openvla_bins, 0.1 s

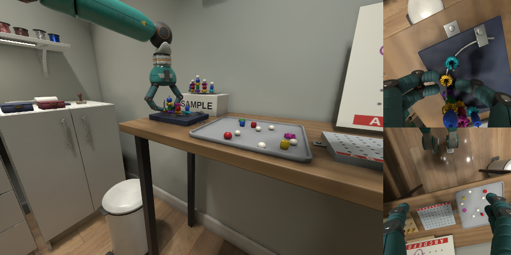R 169 -157 92, 0 96 28, -70 -20 68, 126, tips 0 -75 146, 12 74 147, -12 74 147. L -93 -59 508, 1 96 29, 87 -15 47, 24, tips 0 21 130, 12 -20 131, -12 -20 131. Base. Camera 921, 0 -96 -28

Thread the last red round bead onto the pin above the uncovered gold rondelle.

128 128 128 128 128 128 255 128 128 128 128 128 128 128 128 128 128 123 127 128 128 128 49 128 128 128 128 128 128 128 128 128 128 128 128
